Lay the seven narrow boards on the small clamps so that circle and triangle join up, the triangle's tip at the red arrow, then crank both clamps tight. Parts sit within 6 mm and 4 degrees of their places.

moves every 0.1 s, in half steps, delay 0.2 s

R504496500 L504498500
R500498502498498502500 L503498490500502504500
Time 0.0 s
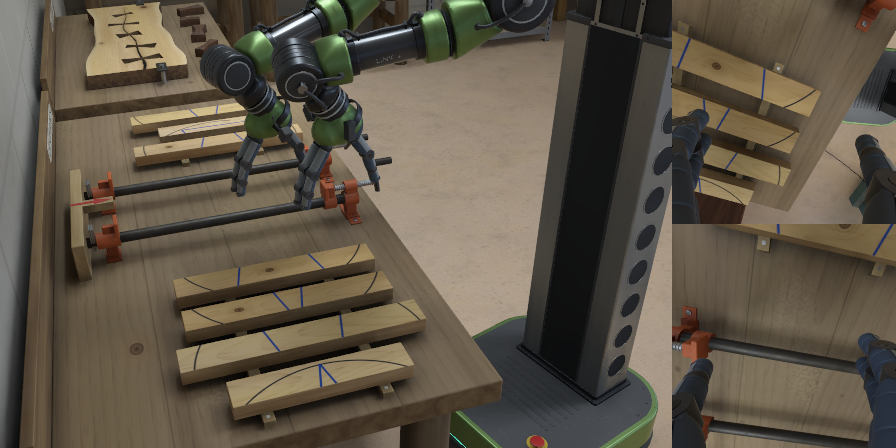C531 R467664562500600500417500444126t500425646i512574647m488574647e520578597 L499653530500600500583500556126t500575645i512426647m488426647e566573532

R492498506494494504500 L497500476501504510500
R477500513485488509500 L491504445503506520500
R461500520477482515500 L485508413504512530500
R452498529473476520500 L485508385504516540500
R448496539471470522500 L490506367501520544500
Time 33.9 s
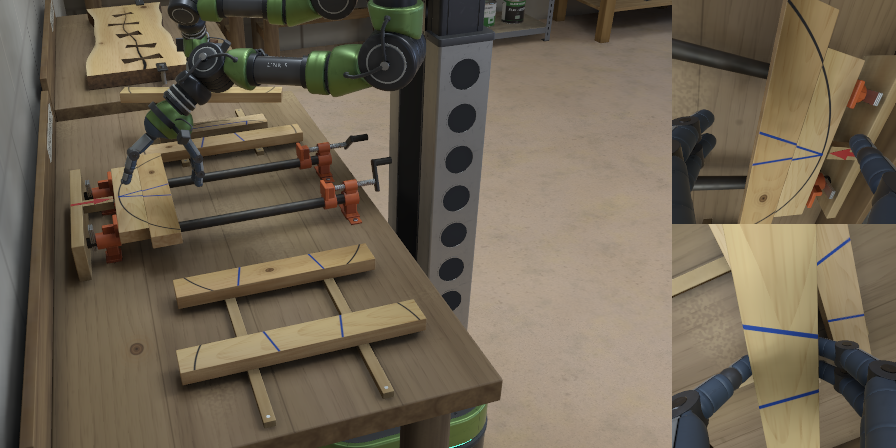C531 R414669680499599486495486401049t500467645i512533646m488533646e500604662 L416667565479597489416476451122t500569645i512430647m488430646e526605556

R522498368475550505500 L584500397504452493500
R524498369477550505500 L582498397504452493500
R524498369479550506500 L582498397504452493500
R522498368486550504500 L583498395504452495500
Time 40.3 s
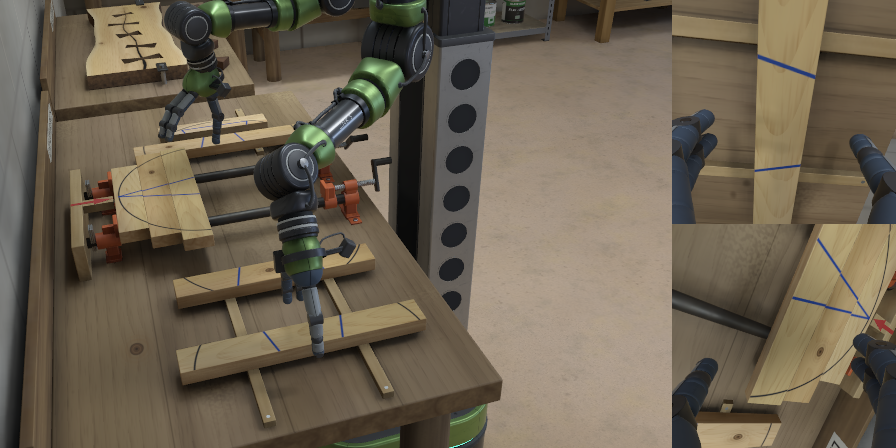C531 R421665615476591467444459428122t500430645i512569647m488569646e497604669 L485683478500600500530500405121t500570645i512431647m488431646e525604564

R509498583509452499500
R509498581516452495500
R509498581521454494500
R510498579525454494500
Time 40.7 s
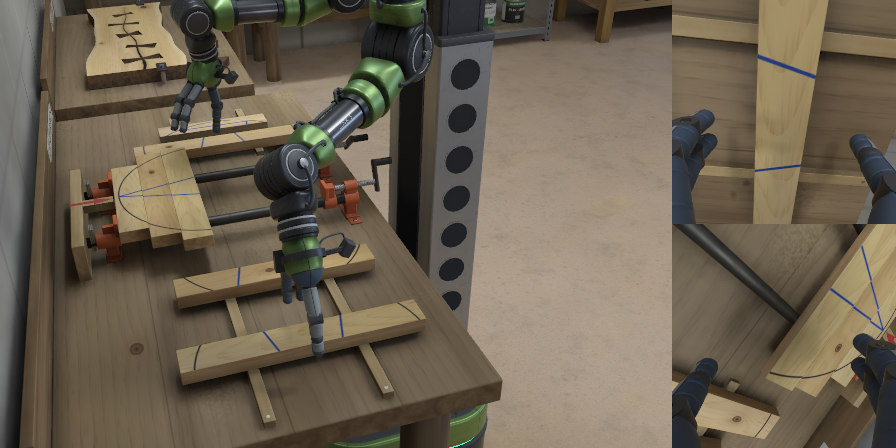C531 R423665627485592464464461415122t500430645i512569647m488569646e502603670 L485683478500600500530500405121t500570645i512431647m488431646e525604564

R510500579527454494500
R510508579528454497500
R510520579528454499500
R511544582529454501500
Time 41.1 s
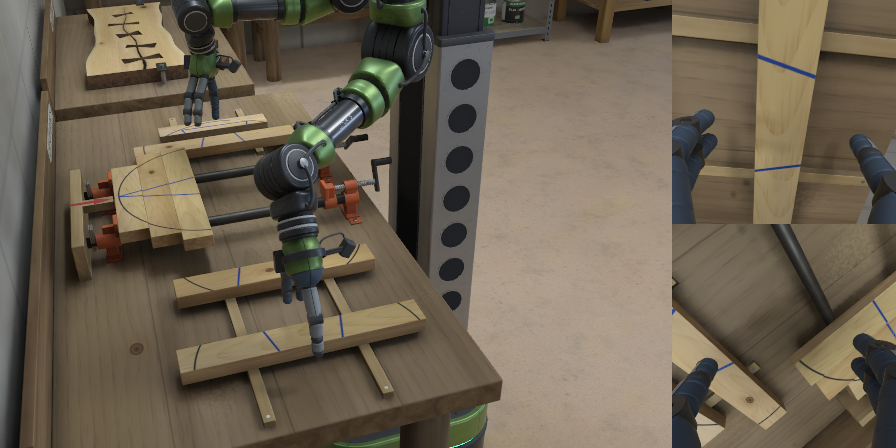C531 R424665640497596473486473405122t500430645i512569647m488569646e504603669 L485683478500600500530500405121t500570645i512431647m488431646e525604564

R512566580529454501500
R512580578528454503500
R510584571526458504500
R509568556520466504500
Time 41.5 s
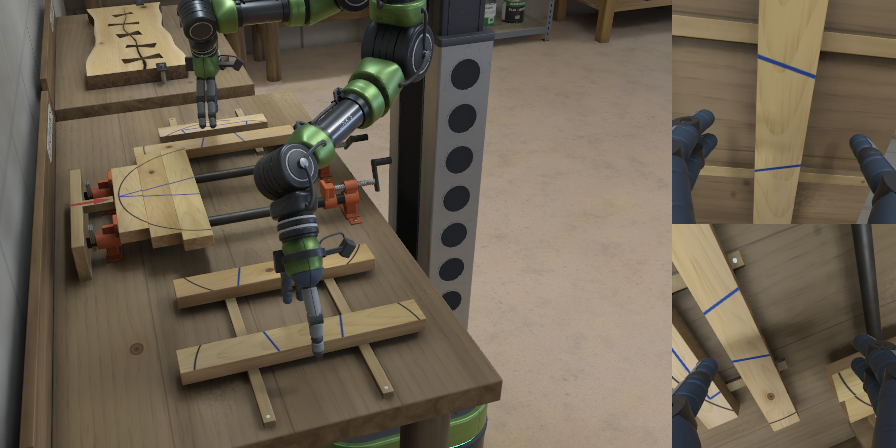C531 R426672653502599488511488401122t500430645i512569647m488569646e508602670 L485683478500600500530500405121t500570645i512431647m488431646e525605564

R508548540513476504500
R505526523
hold
hold
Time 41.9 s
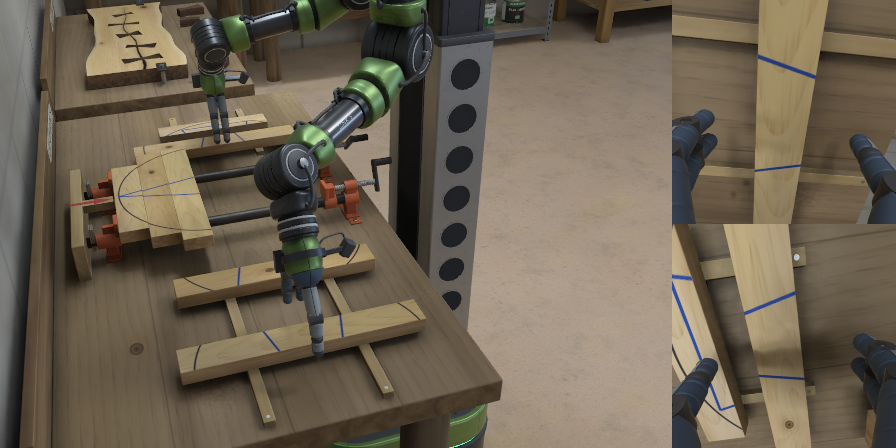C531 R427682661501600499528498404122t500430645i512569647m488569646e510602670 L485683478500600500530500405121t500570645i512431647m488431646e525604564

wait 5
R499500502
hold
hold
hold
R502508501t500504500i500496500m500495500
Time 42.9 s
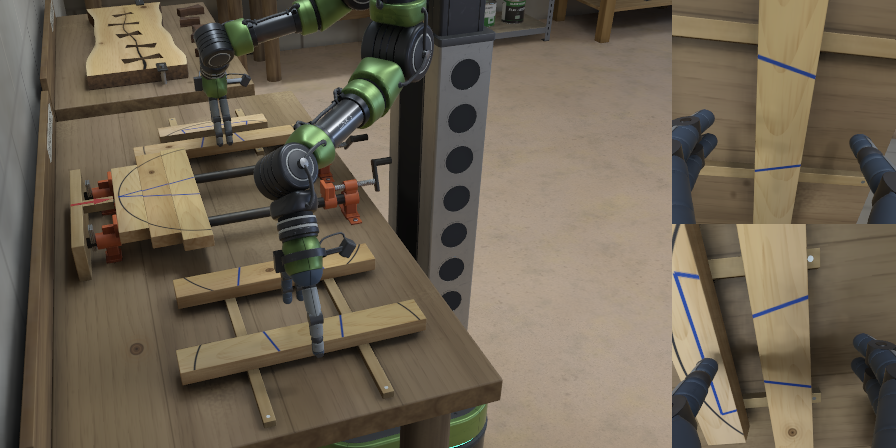C531 R427684662500600499530499405122t500430645i512569647m488569646e510602670 L485683478500600500530500405121t500570645i512431647m488431646e525604564

R502518501t500512500i500489500m500488500
R502532501501500503500t500512500i500489500m500488500
R502542501t500511500i500489500m500488500
R504542501t500511500i500489500m500488500
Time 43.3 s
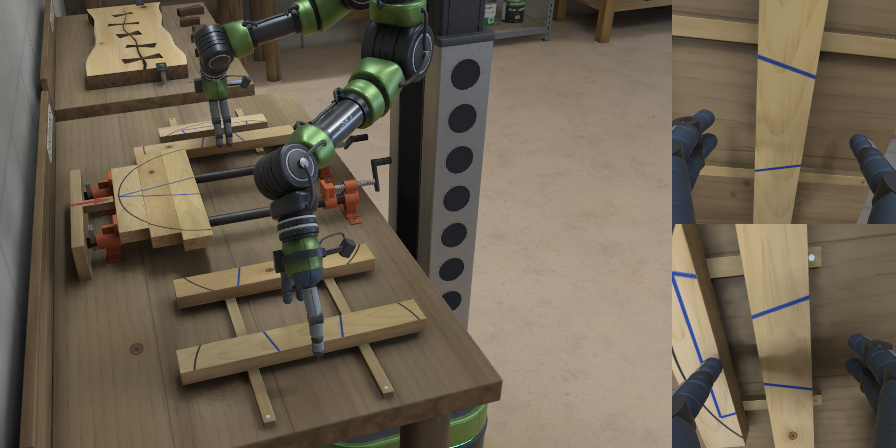C531 R427686662500600499530499405103t500439646i512560647m488559647e510602670 L485683478500600500530500405121t500570645i512431647m488431646e525604564

R502536501t500512500i500489500m500488500
Rt500511500i500489500m500488500
R502512501t500511500i500489500m500488500
Rt500512500i500489500m500488500
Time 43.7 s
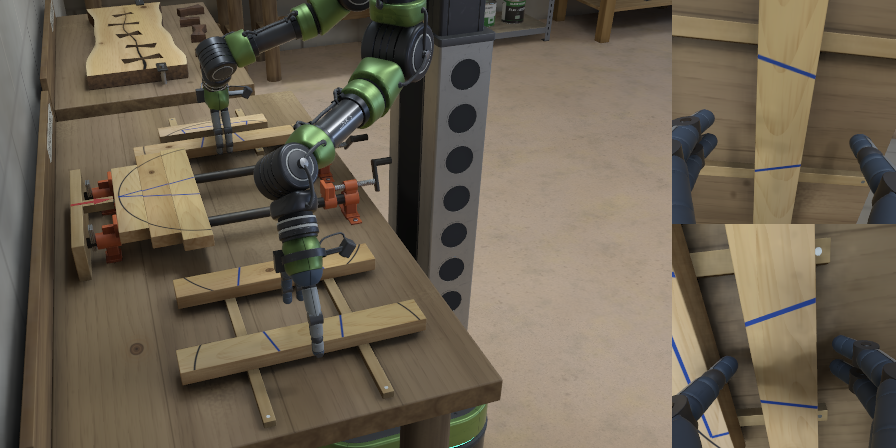C531 R427692662499600500530500404078t500452646i512548647m488546647e508602670 L485683478500600500530500405121t500570645i512431647m488431646e525605564

Rt500512500i500489500m500488500
Rt500510500i500488500m500495500
Rt500505500i500495500m500495500
Rt500500499i500494500m500501500
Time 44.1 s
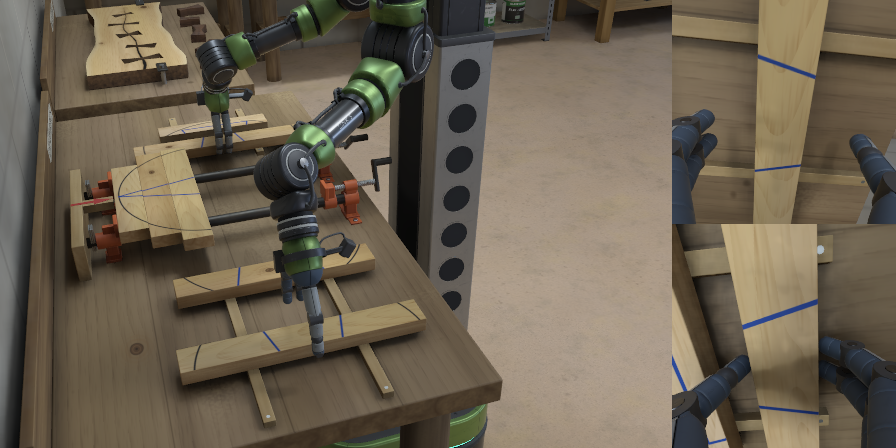C531 R427692662499600500530500405053t500465646i512536647m488535647e508602670 L485683478500600500530500405121t500570645i512431647m488431646e525604564

R502496501t500509498i500493499m500493499
R502478501t500519495i500486497m500485497
R502456501t500527492i500480495m500479495
R500436500
R502428501i500480495m500479495
